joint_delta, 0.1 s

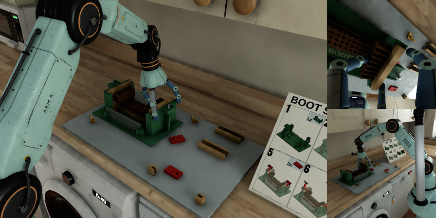R joints -15 30 83 -16 57 112, 561 98 104, 11 -17 -98, 0 -98 17, 104, tips 0 -39 145, 59 37 148, -61 36 147. Torso joints 280. Base. Camera -124 -482 658, 65 54 -53, 64 -77 2

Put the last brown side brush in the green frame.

R502504505497493502484t500515499i500500500m501500500 B500500500
